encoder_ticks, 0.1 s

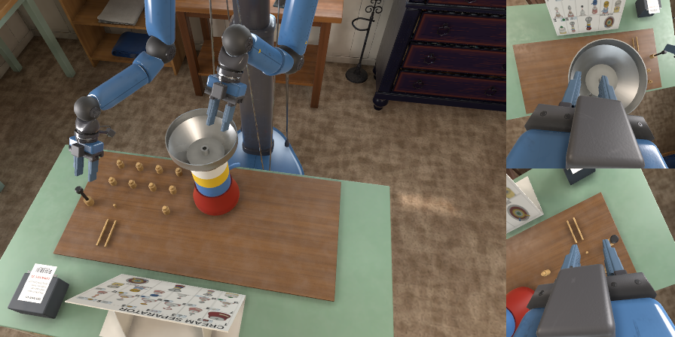R joints 26 10 86 8 -61 -13, 583 -433 210, 57 -15 -81, -25 -97 0, 44. L joints -29 9 131 -6 -104 6, 490 16 432, 55 -19 -81, -33 -95 0, 36. Torso joints 844. Base. Camera 1107 252 1197, -53 -13 -84, -17 98 -4
2345,2161,3024,2136,1358,1898,44,1723,2147,3538,1984,865,2122,36,844,0,0,2048

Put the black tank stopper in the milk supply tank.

2391,2194,2890,2195,1493,1818,44,1769,2085,3573,1946,897,2166,36,844,0,0,2048
